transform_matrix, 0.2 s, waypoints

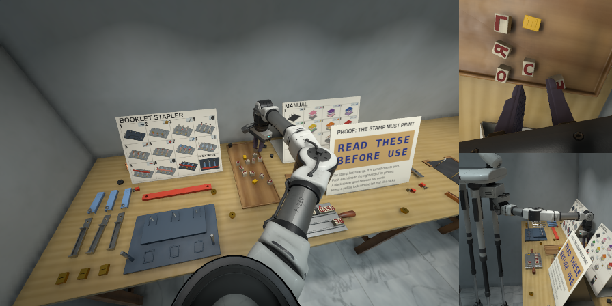R 894 -89 858, -1 0 -100, 78 62 -1, 28. Base. Camera 252 7 1417, 72 6 -69, 8 -100 0
matrix: -0.622 0.783 -0.008 0.894 0.783 0.622 -0.005 -0.089 0.001 -0.009 -1.000 0.858; gripper: 0.028
base: 0.000 0.000 0.000

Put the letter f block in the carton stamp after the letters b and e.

matrix: -0.628 0.778 0.003 0.917 0.778 0.628 -0.012 -0.080 -0.011 -0.005 -1.000 0.853
